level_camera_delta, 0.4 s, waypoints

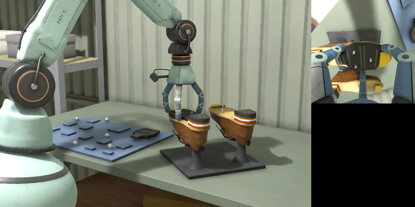R 78 354 1409, 1 100 -1, 22 0 98, 98, tips 0 -58 147, 49 28 147, -50 28 147. Base. Camera 1295, 0 23 97, 100 1 0

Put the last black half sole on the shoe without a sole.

R499482501500500500502t500500500i502501500m499500500
